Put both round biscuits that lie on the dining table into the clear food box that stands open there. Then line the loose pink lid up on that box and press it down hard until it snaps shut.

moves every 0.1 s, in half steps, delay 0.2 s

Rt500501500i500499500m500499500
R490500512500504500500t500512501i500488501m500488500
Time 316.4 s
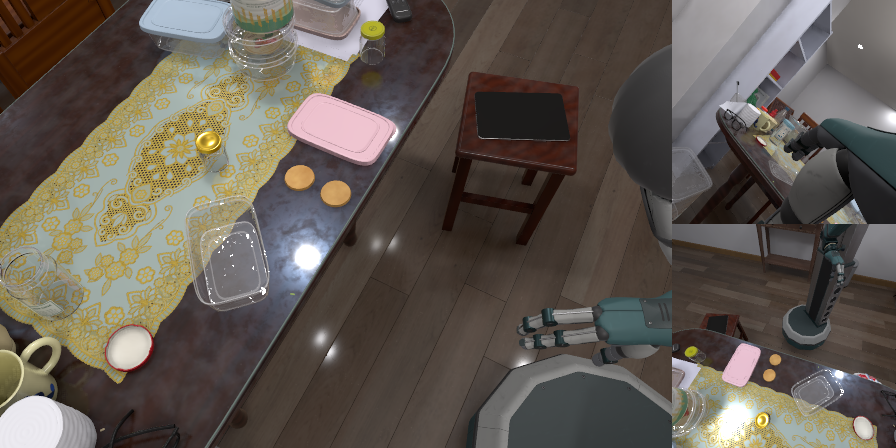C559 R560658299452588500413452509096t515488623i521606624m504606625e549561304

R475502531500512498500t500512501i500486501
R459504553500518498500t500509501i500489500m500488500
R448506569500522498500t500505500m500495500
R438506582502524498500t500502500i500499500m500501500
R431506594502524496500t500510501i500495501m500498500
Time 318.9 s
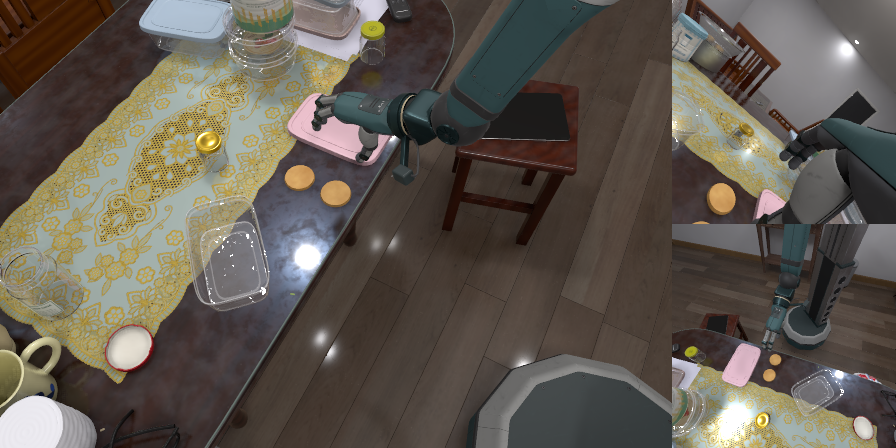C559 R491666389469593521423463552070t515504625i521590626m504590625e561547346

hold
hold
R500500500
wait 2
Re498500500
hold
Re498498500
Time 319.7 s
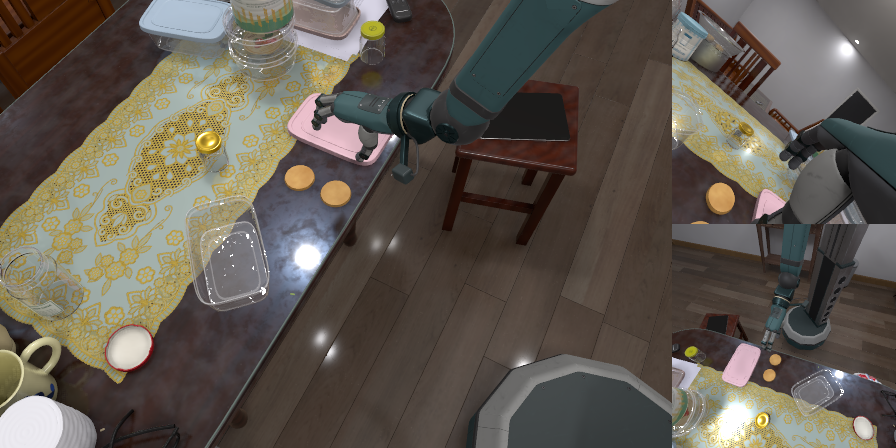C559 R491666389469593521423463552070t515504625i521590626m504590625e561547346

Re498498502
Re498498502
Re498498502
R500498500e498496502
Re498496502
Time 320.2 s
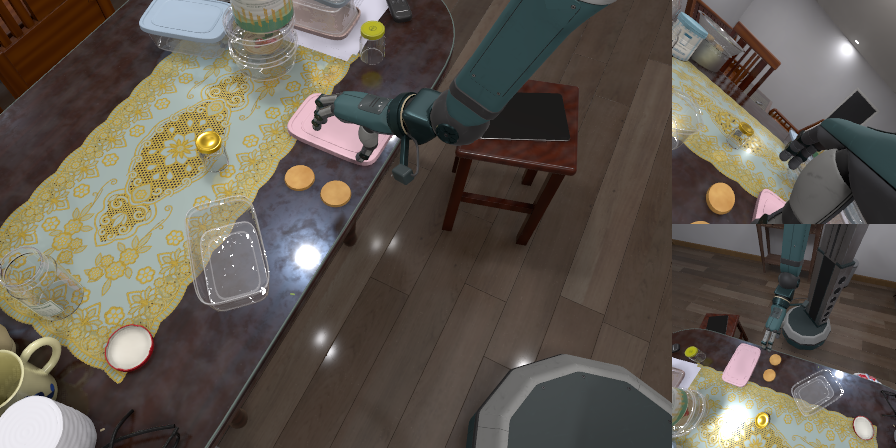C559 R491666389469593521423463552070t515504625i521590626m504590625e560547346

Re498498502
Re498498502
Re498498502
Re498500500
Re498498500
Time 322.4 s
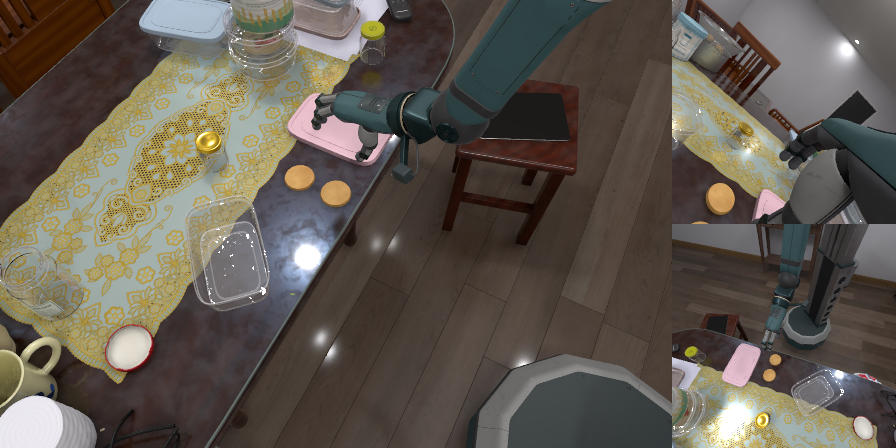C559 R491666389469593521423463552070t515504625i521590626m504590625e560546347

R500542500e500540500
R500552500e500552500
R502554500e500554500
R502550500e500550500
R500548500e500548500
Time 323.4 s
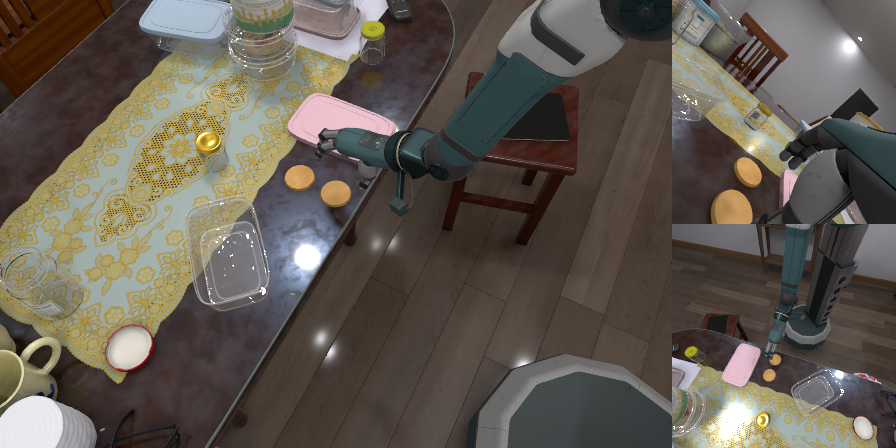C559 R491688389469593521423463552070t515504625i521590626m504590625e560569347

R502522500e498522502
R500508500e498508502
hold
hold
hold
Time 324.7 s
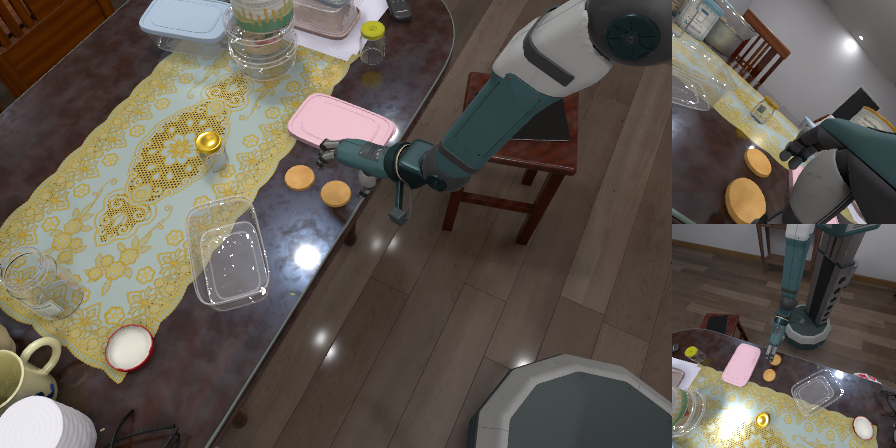C559 R491693389469593521423463552070t515504625i521590626m504590625e560574347

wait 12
R500498500
hold
hold
hold
hold
R500498500
hold
hold
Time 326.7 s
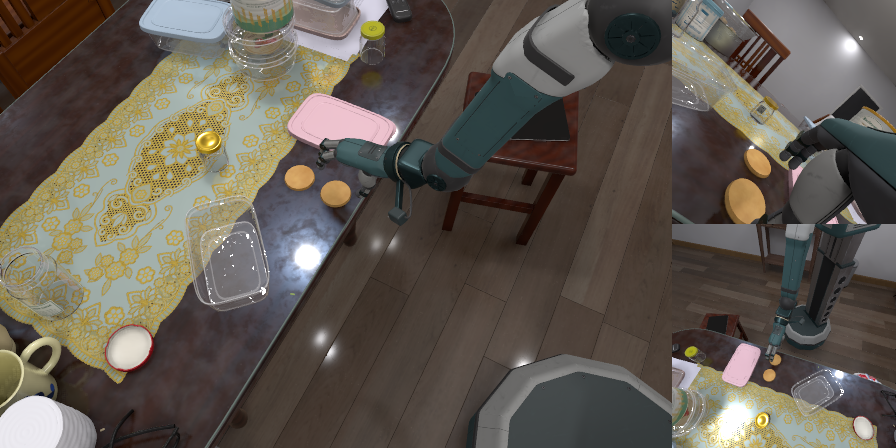C559 R491692389469593521423463552070t515504625i521590626m504590625e560573346

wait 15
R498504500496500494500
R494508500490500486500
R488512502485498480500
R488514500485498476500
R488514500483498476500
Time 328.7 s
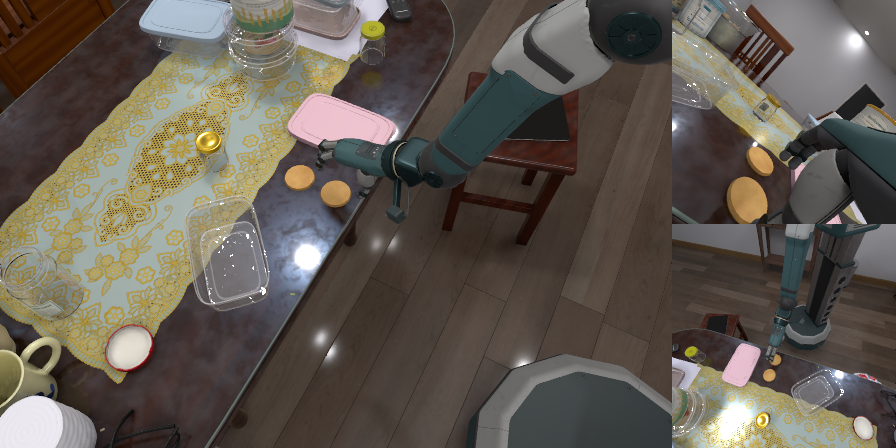C559 R490694389475595517421470554070t515504625i521590626m504590625e560573346

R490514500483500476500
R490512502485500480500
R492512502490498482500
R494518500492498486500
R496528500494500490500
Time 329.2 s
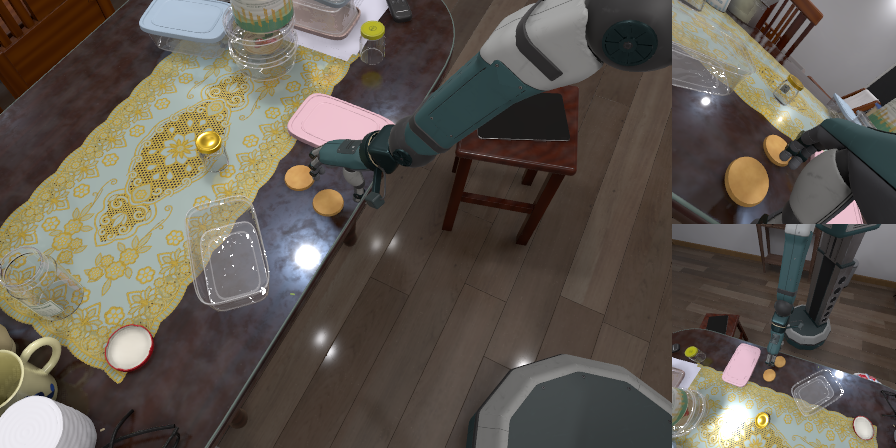C559 R488698388494600504417493555070t515504625i521590626m504590625e560576346

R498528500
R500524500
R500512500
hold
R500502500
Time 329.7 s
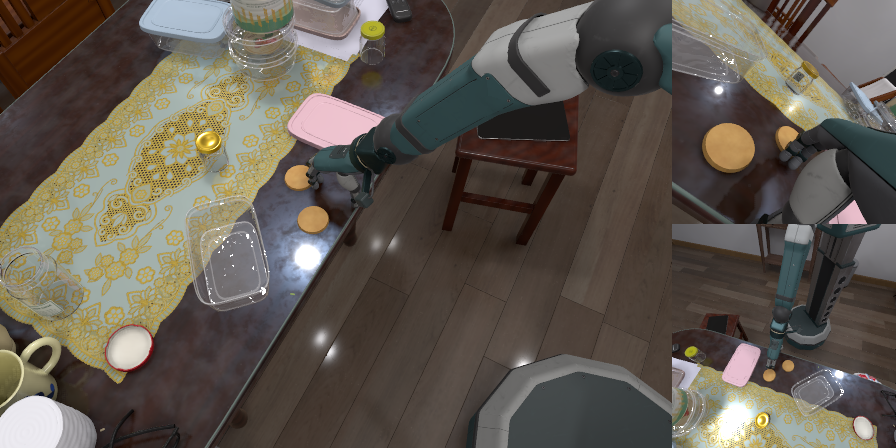C559 R488704388500600500417500555070t515504625i521590626m504590625e560583345

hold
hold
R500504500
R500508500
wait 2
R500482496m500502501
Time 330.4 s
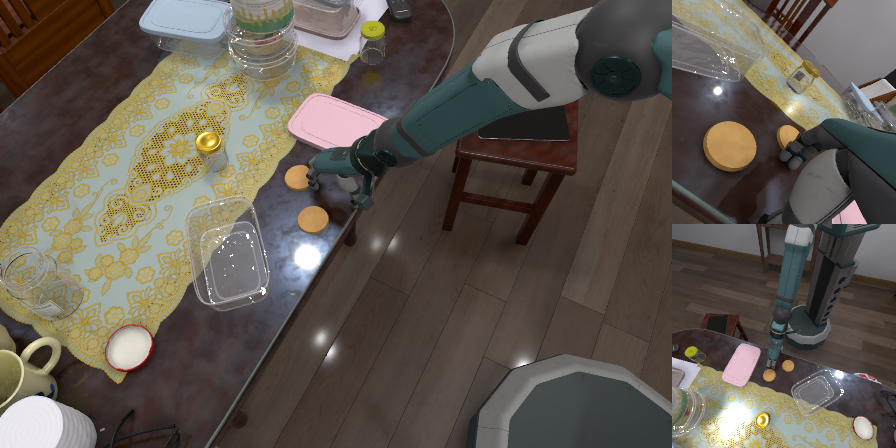C559 R488704388499600501417499555070t515504625i521590626m504589625e560583345

R494462490498498498500
R473460473500494498500
R459480451500490498500m500499500
R452494443500488500500
R457502449500490500500
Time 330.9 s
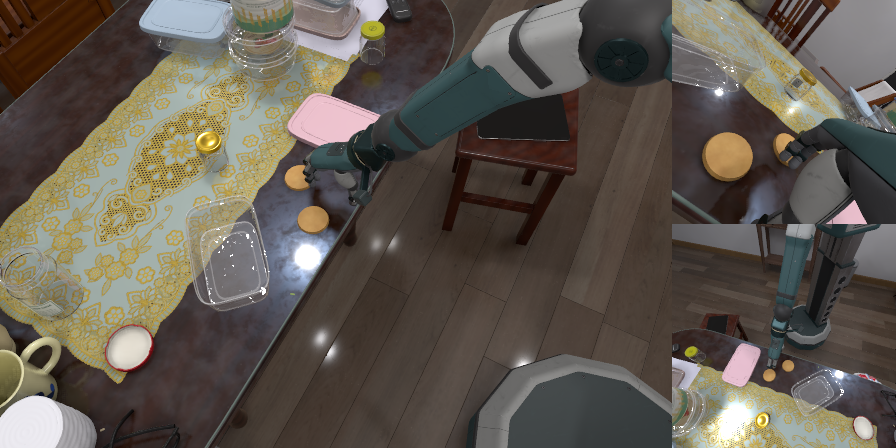C559 R485698385500600500415500553071t515504625i521590626m504591626e558578342

R469514463500492500500
R481526477
R492530488500498500500
R496526494
R498516498
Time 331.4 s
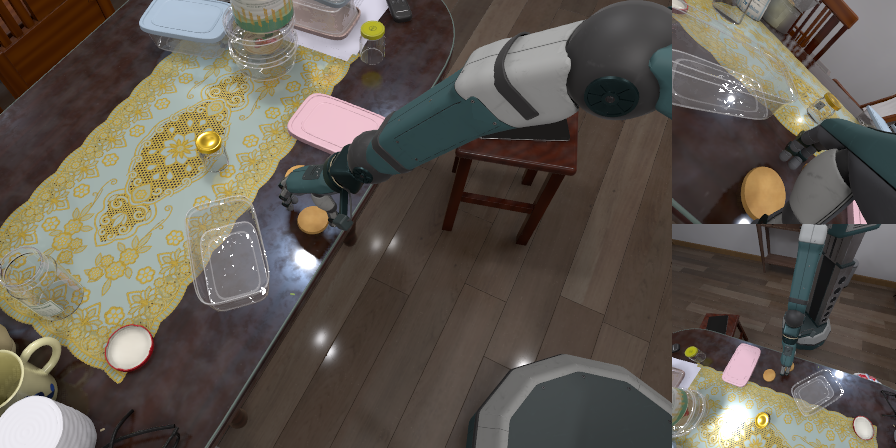C559 R476702375500600500411500546071t515504625i521590626m504590626e556584338

hold
hold
Rt500504500i500495500m500494500
Rt500510500i500489500m500488500
Rt500510500i500489500m500488500
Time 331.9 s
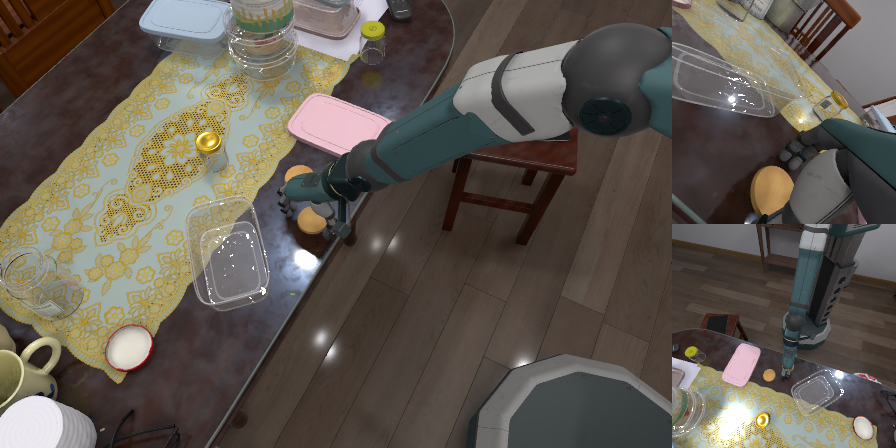C559 R476704375500600500411500546069t515504625i521589626m504589625e556586337

Rt500510500i500496500m500495500
Rt500508500i500495500m500497500
R502504500t500501500i500498500m500499500
Rt500504499i500496499m500496499
Rt500505499
Rt500508499i500495499m500495499
Rm500495500
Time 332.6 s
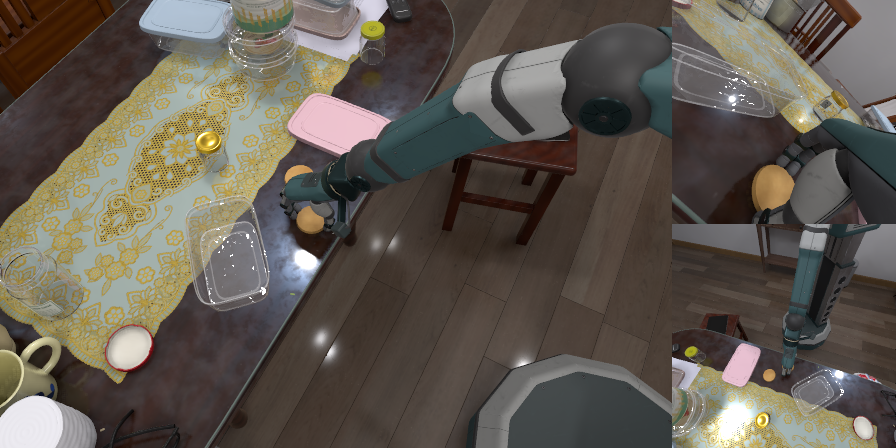C559 R476704375500600500411500546051t515511624i521577625m504578625e556586337

R502498500500500502500
R502478500506500510500
R504450498511500520500
R506422496517500530500
R504406494519500535500
R492394488517500538500
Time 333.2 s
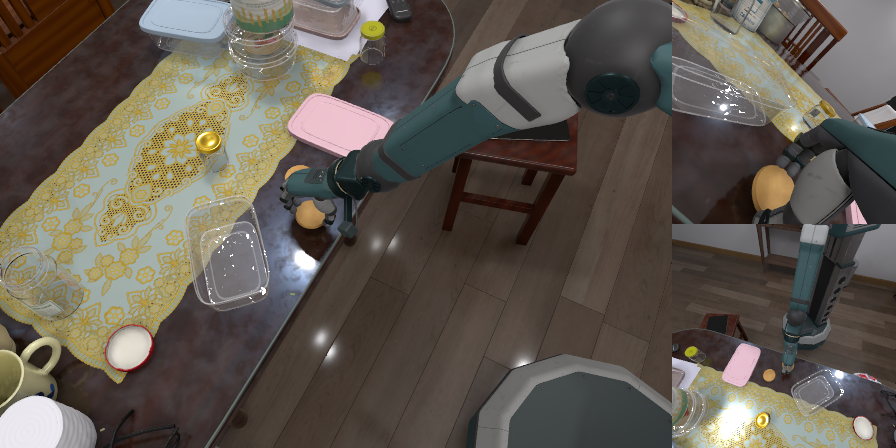C559 R476695375487599507412485546050t515512624i521577625m504578626e555575338

R473388481511500534500
R451394467501498524500
R433408460490498512500
R423426456484498498500
R419442456480498489500
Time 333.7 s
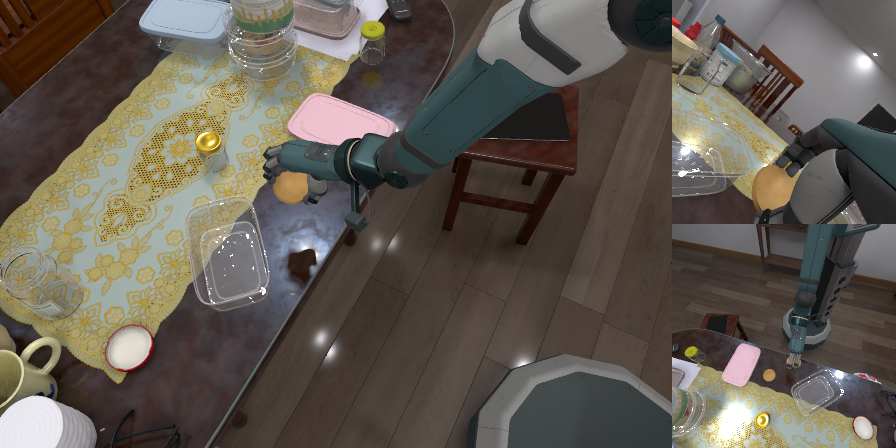C559 R467668369463592512419462544050t515512624i521577625m504578626e555557333

R421458458477498481500
R427472460477500475500
R437484466479500475500
R445488471481502477500
R457492475485502478500
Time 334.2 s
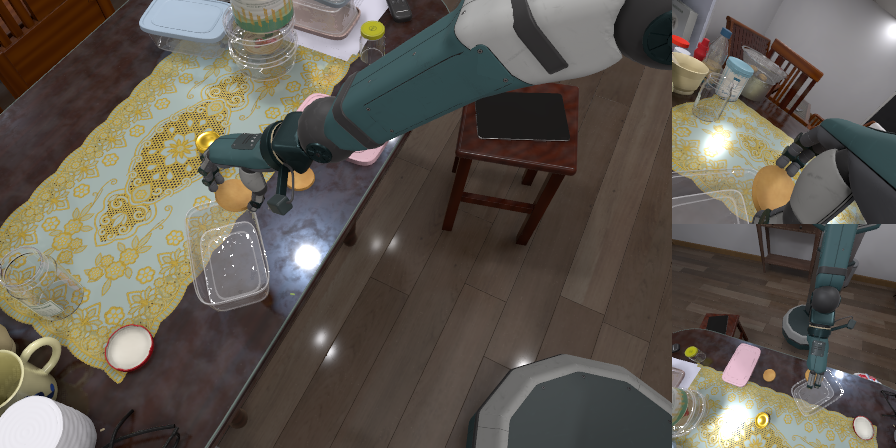C559 R448659358480598494414485548050t515512624i521577625m504578626e552559327

R467494481490502484500
R482496488494500490500
hold
R498500500500500500500m501495498
R500502500500500502500
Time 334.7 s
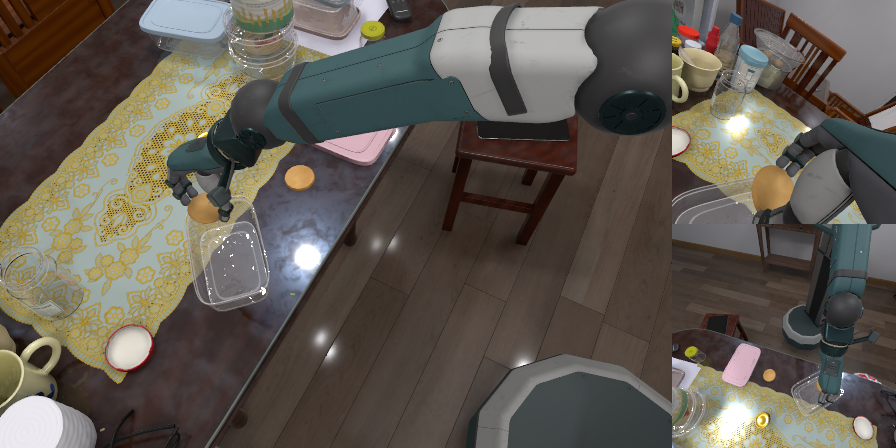C559 R442657353493599486413501550050t515512624i521577625m504578626e550571325

R500500500
hold
hold
hold
R502502500
R502512500e500510500
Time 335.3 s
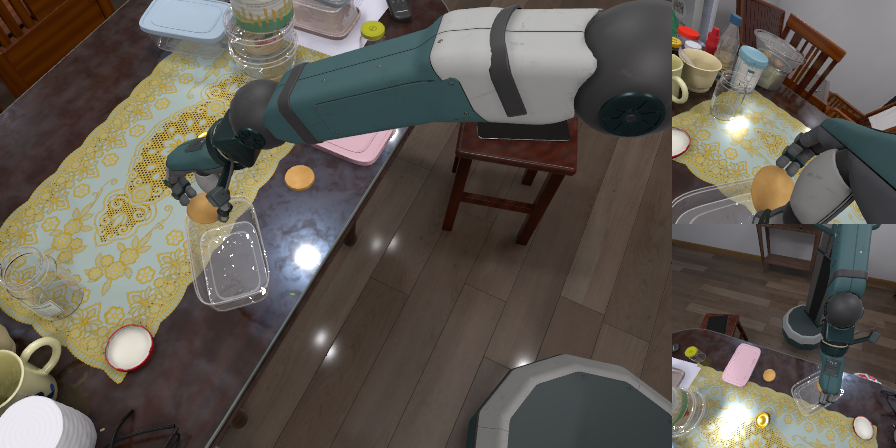C559 R441658353492599486413500550050t515511624i521577625m505577625e550571325

R500524500e500524500
R500536500e500538500
R500544500e500546500
R500554500e500556500
R500552500e500554500
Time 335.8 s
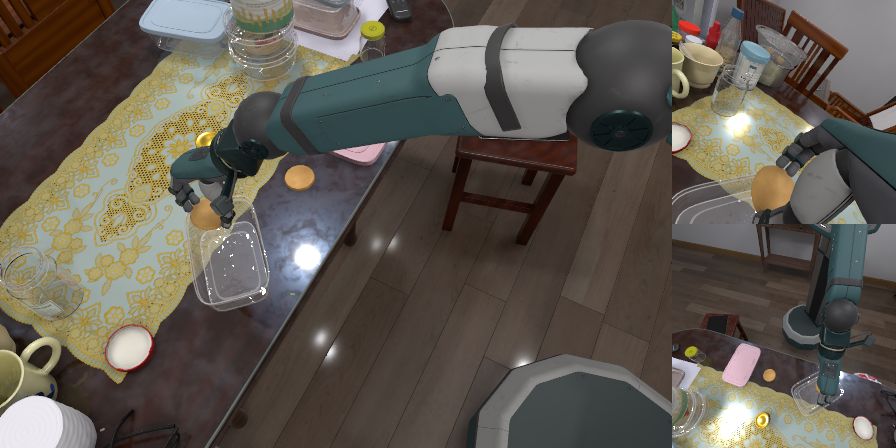C559 R442665353492599486413500550050t515511624i521577625m505577625e549578325

R500546500e500546500
R500542500e500542500
R500540500e500540500
R500536500e502536500
R500532502e500534500
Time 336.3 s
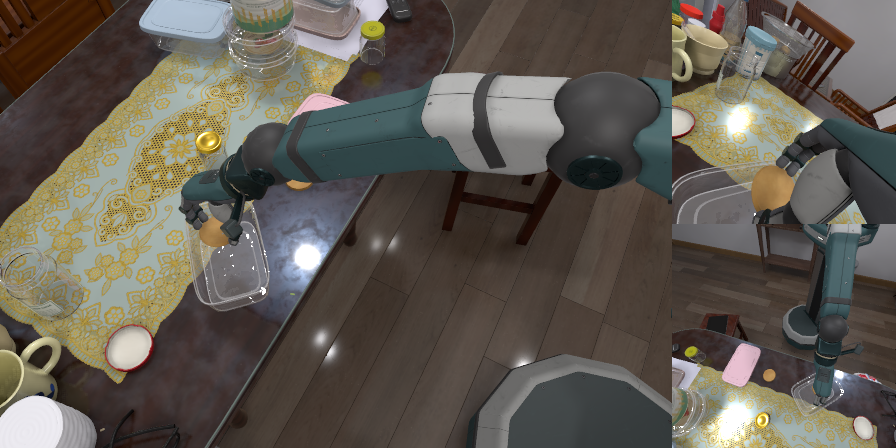C559 R441677353492599486413500550050t515511624i521577625m505577625e549590325

R502532500e502534500
R502532500e502532500
R500532500t501508499m500495499e500532500
R500534500e500534500
R500534500e500534500
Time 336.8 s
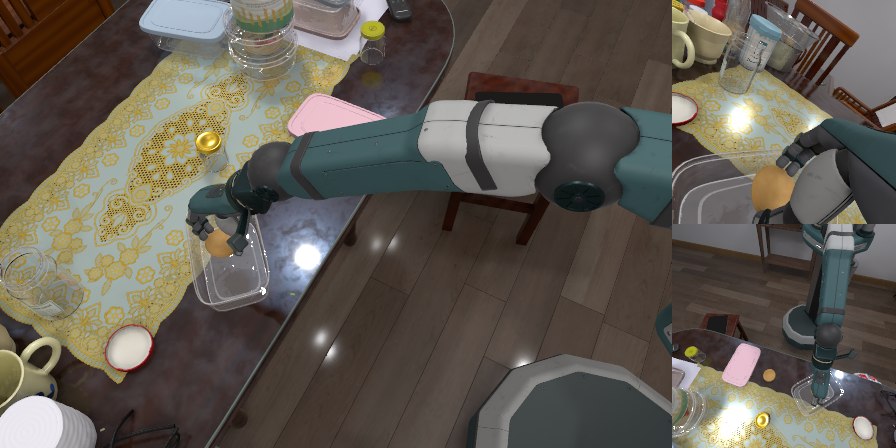C559 R441686353492599486413500550050t515511624i521576625m505577625e549599325

R500532500e500532500
R502528500e502530500
R502524500e500526502
R500522500e500524502
R500524500e500526502
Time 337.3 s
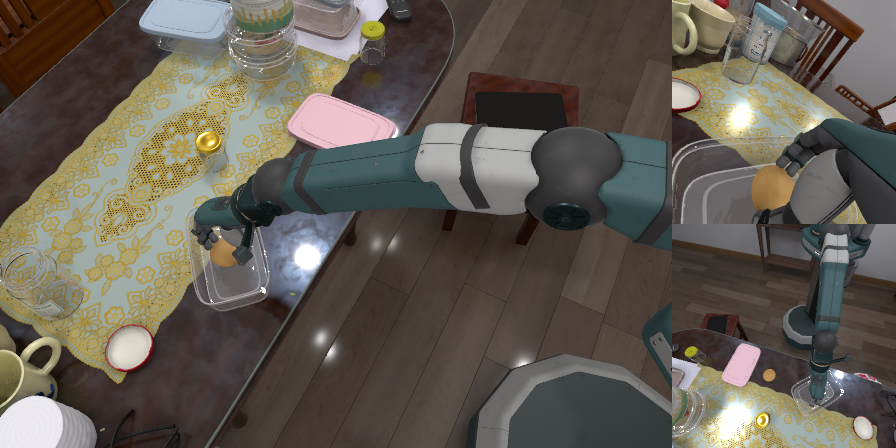C559 R442694353492599486413500550050t516511624i521577625m504577625e549606325

R500524500e500524502
R502522500e500522502
R502516500e500516502
R500510500e500510502
R500510500e500512502
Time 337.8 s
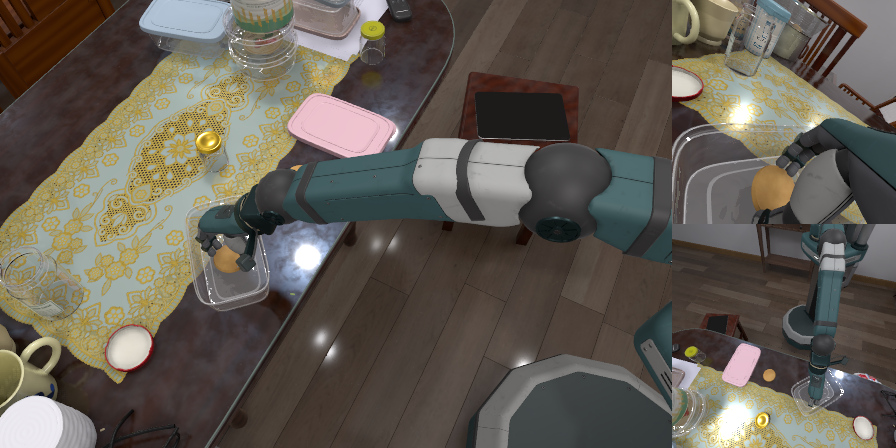C559 R442699353492599486413500550050t516511624i521577625m504577625e549612325

R500512500e500514502
R500510500e500510502
Re500506502
hold
hold
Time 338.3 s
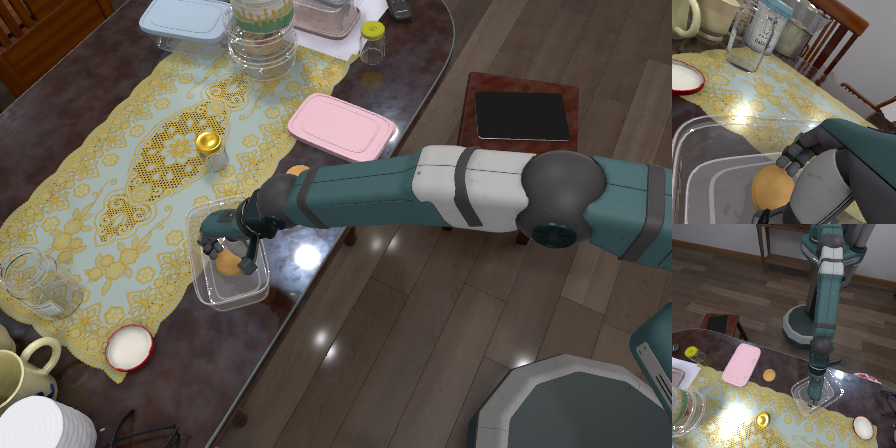C559 R441702353492599486413500550050t516511624i521577625m504577625e549614325

Rt499506500i500497500m500496499
Rt500502500i500499500m500499500
Rt500499500i500501500m500501500
Rt500497500i500504500m500503500
Rt500497500m500504500
Rt500498500i500504500m500504500
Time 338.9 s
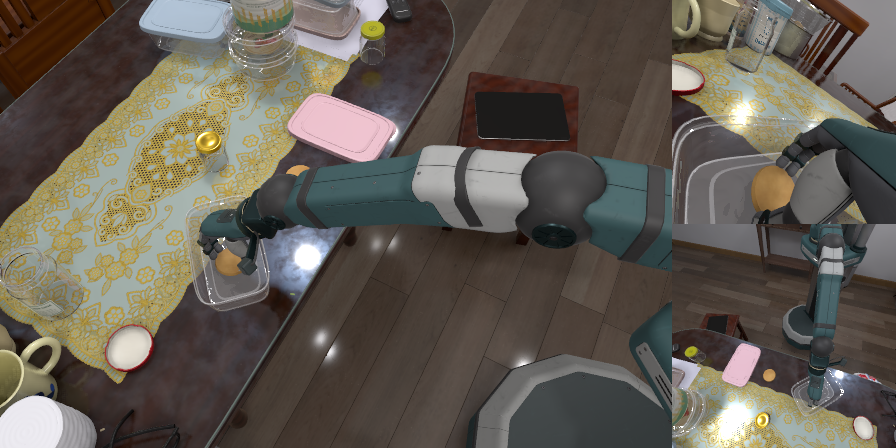C559 R441701353492599486413500550053t516510624i521577625m504578625e549614325

Rt500501500i500503500
Rm500502500
Rt500502500
Ri500501500
R502494500
R502472500
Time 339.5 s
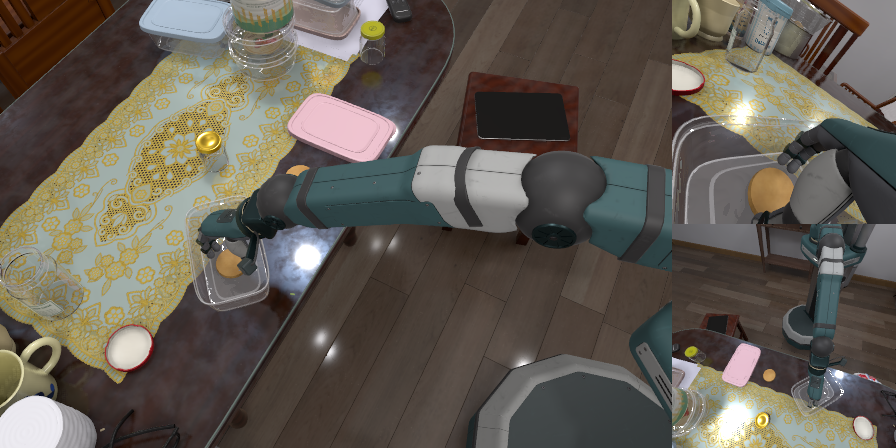C559 R441702353492599486413500550058t516510624i522582625m504583625e549614325

R502446502502500504500
R502420500504500516500
R508410504509500528500
R525416521517502538500
R543434547521502541500
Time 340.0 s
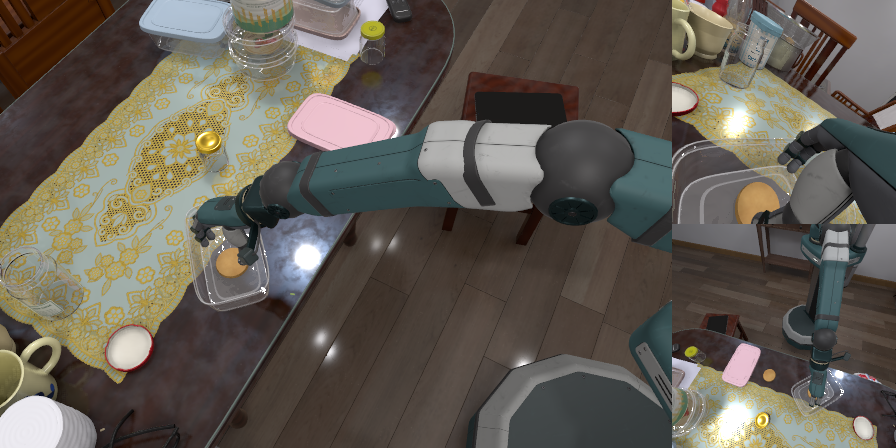C559 R442687354481598489414489550058t516510624i522583625m504583625e551596324

R562462576523506527500
R575488600520508511500
R577502608520508503500
R575504606518510500500
R571502600516510498500
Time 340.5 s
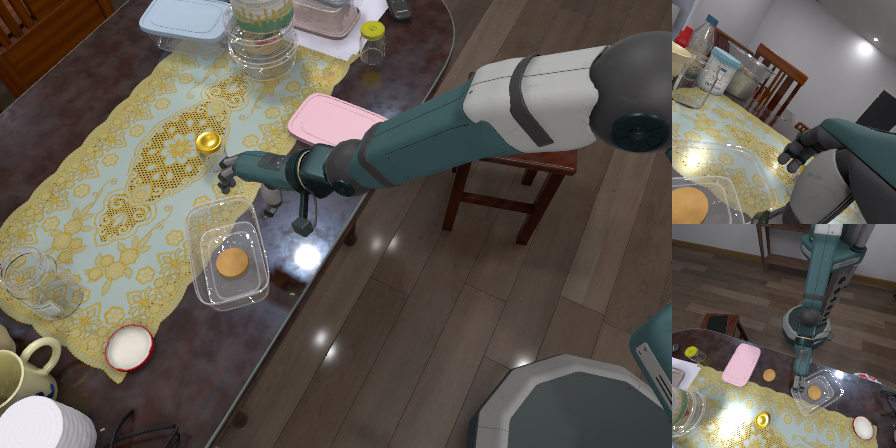C559 R456678374461592508421462549058t516510624i522583625m504583625e559581331

R565508592514508496500
R550524579508508490500
R536542563500506482500
R519554541491502476500
R507556522487502476500
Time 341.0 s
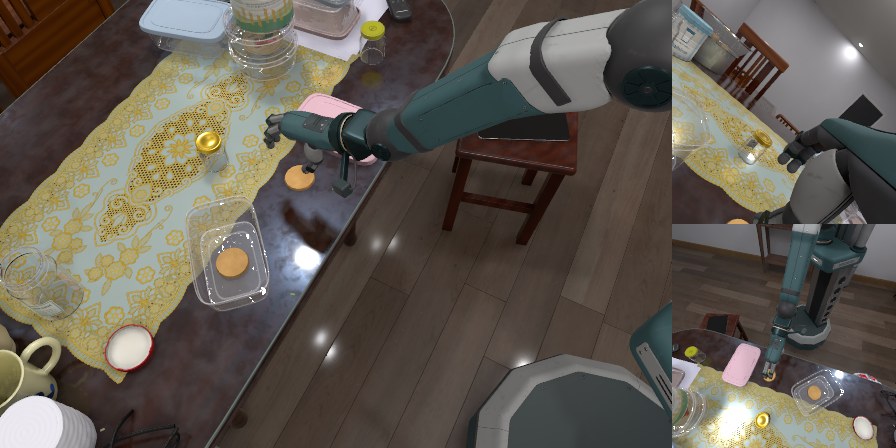C559 R470683396469593519422464551058t516510624i522583625m504583625e564582341

R498552510487500478500
R496542506490500482500
R498522504494500490500
hold
hold
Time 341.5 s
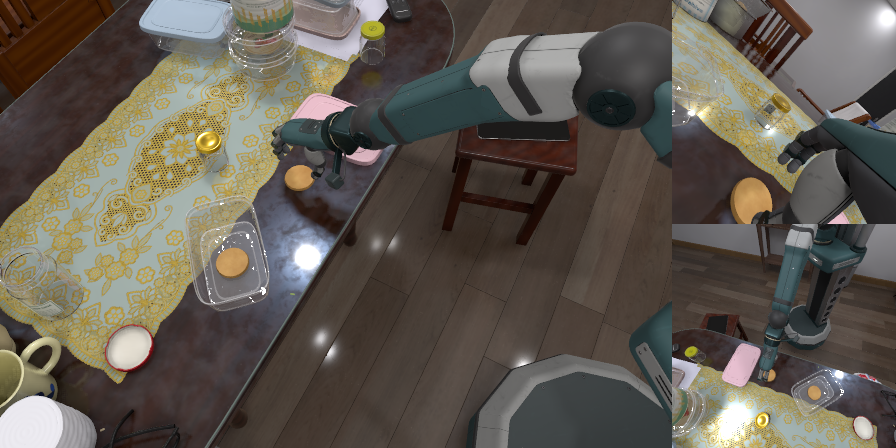C559 R471694399485598510418482554058t516510624i522583625m504583625e562592344

R500500500500500500500
hold
hold
R498506500496500494500t500495500i500506500m500506500
R494514502492500486500t500494500i500507500
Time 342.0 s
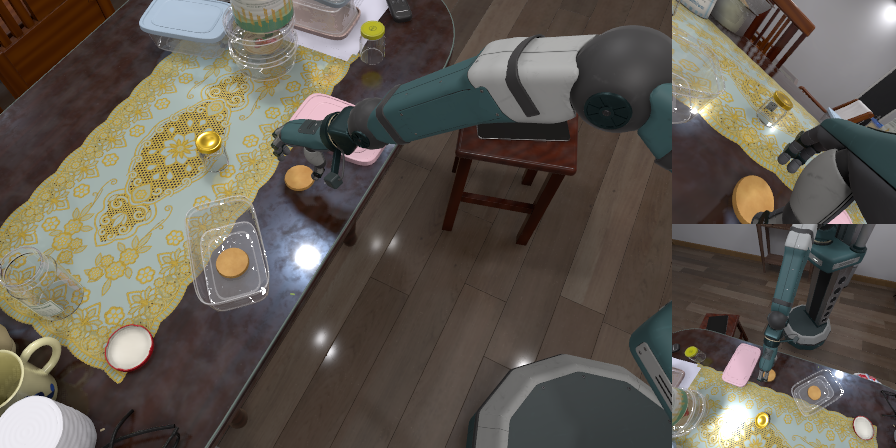C559 R471694399485598510418482554058t516510624i522583625m504583625e562592344

R492520504488500482500m500505500
R492520502490500484500
R494526502492500488500
R496530502494500490500
R498530502
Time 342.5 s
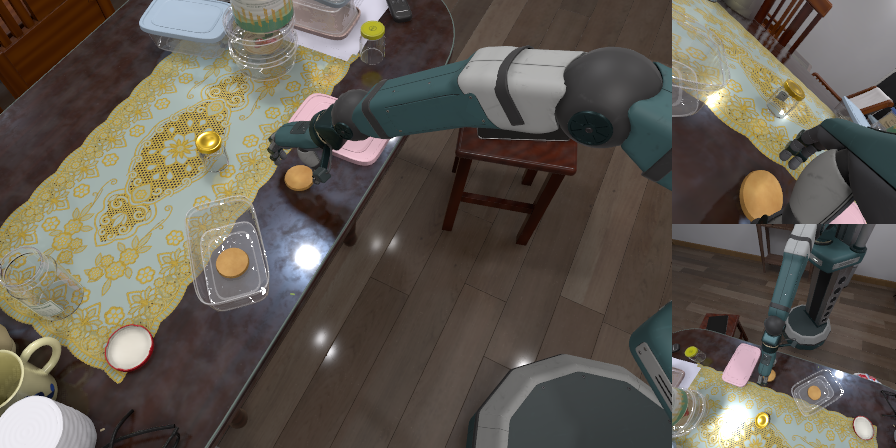C559 R470699399498600501416497555070t515504624i522590625m504590625e560601345

R500522500
R500512500
hold
hold
hold
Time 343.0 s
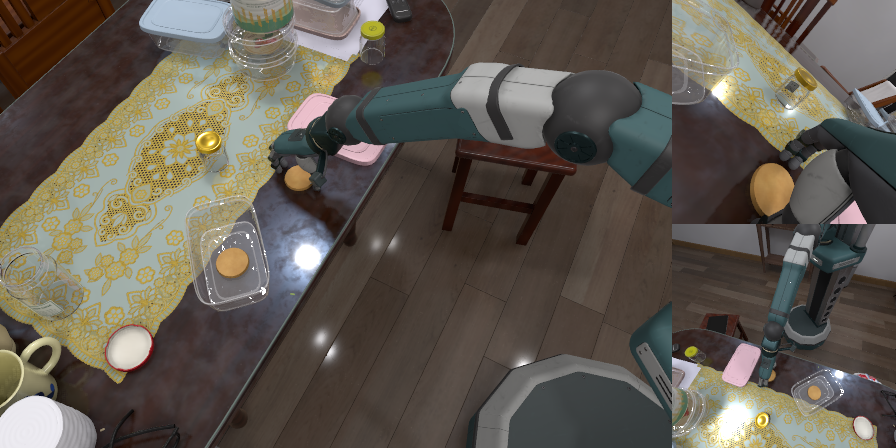C559 R469704399500600500416500555070t515504624i522590625m504589625e559607345

Rt500514500i500486500m500488500
hold
Ri500493500m500489500
Rt500502500m500502500
Rt500507500i499497500m500502500
Ri499496500m500501500
Rt500508499i499494500m500497500
Ri500493500
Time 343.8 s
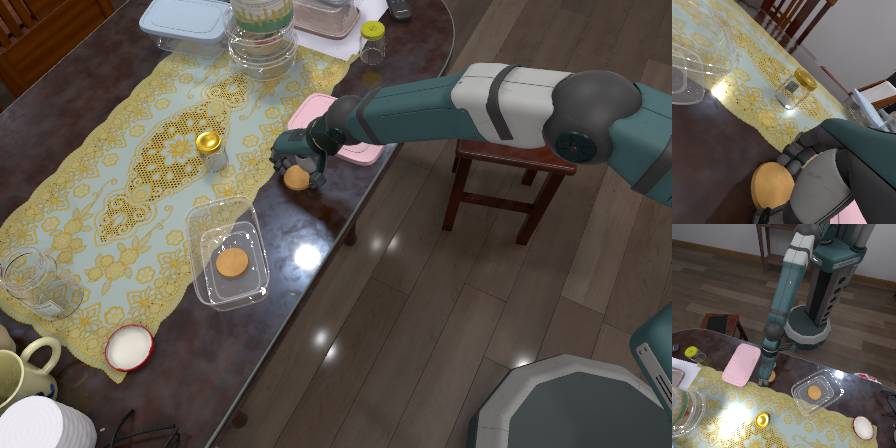C559 R469704399500600500416500555052t515514625i521580625m504581625e559607345

R502490500504500506500t501508499
R504466498510500514500
R504434496517500524500
R506412496521500531500
R500400488521500533500
R491390474519498533500
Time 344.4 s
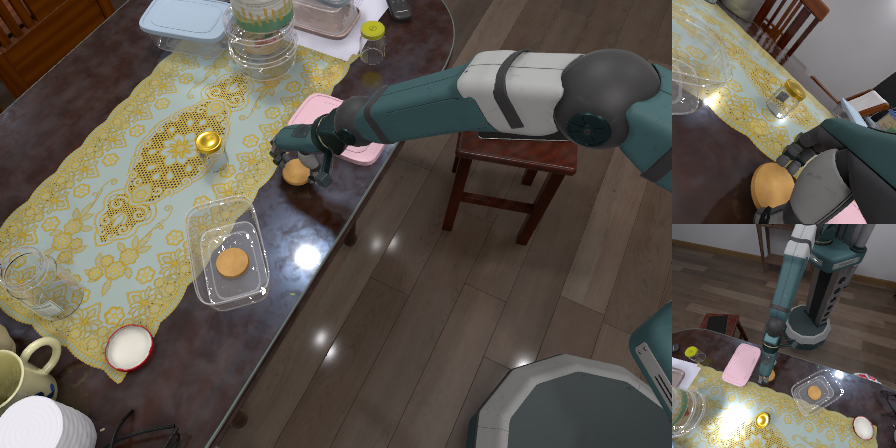C559 R470695399488599508417485554051t515514624i522580626m504580625e562592343

R477390455511496528500
R464398435500496518500
R452412421490494508500
R446422415486494500500
R446436415482494494500
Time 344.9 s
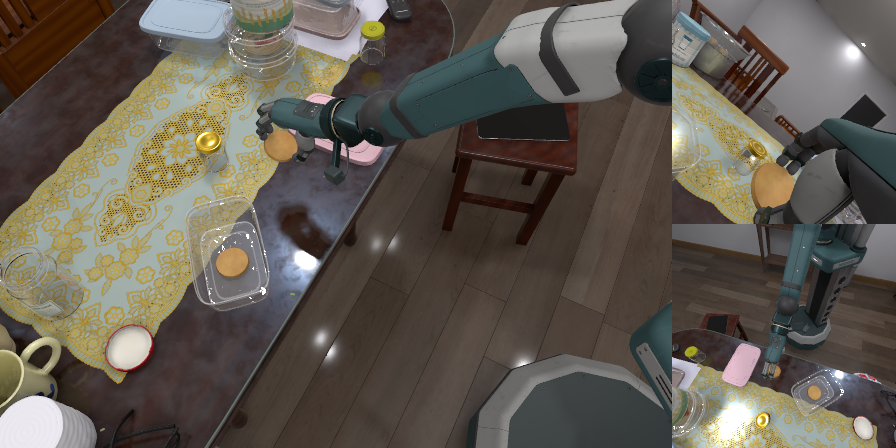C559 R464668389464592516422461550051t515514624i522580626m504580625e565573335

R446450415480494487500
R448468419479494481500
R448478425479496479500
R454488433481496477500
R460492441483498478500
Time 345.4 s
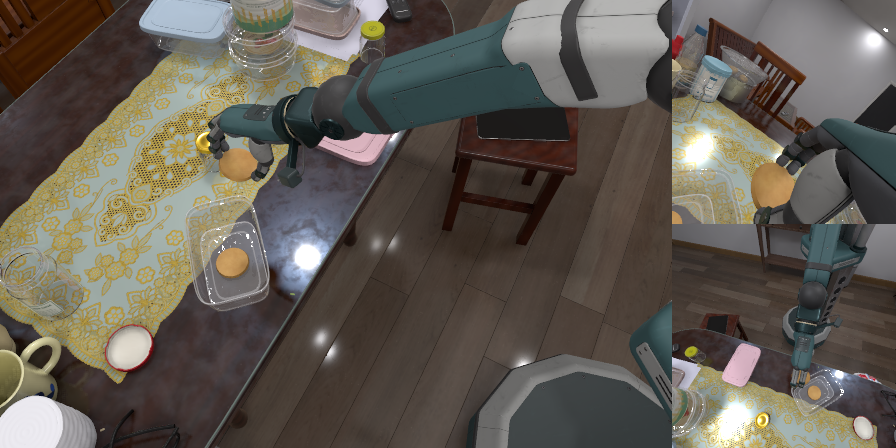C559 R451655367473596499417477550051t515514624i522580626m504580625e562571326

R467494451485498480500
R471494459490498484500
R481496473494498490500
R492498486
hold
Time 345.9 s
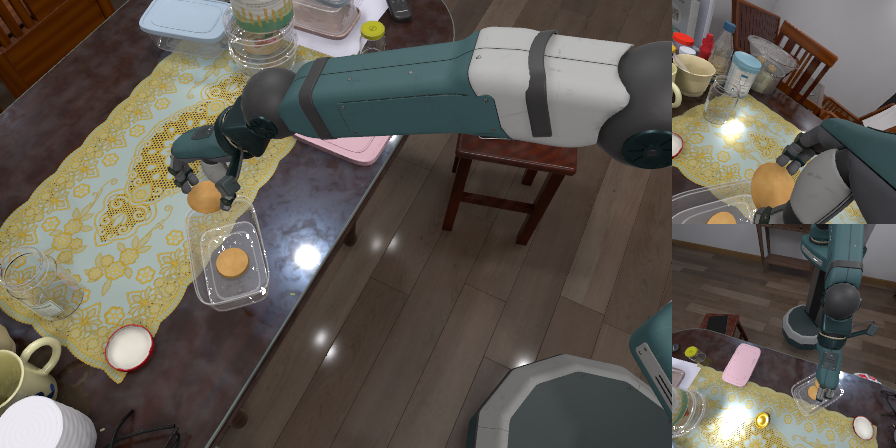C559 R442653354491599486414499550051t515514624i522580626m504580625e556582323

hold
hold
R500502500
R500510500e500514500
R500522500e500526500
R500534500e500536500
